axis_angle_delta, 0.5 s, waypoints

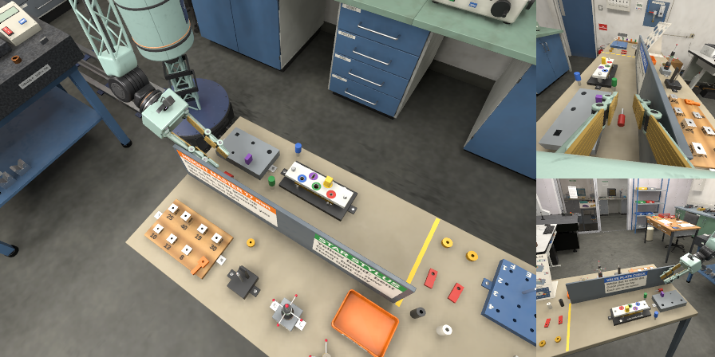R 141 -951 115, 57 -67 -47, -76 -65 0, 38. Base. Camera 204 -1533 930, 7 49 -87, 96 -26 -6

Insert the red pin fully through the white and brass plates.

position: 0.1 0.2 -8.1; rotation: 0.74 0.65 -0.18 0.7
base: 0.0 0.0 0.0
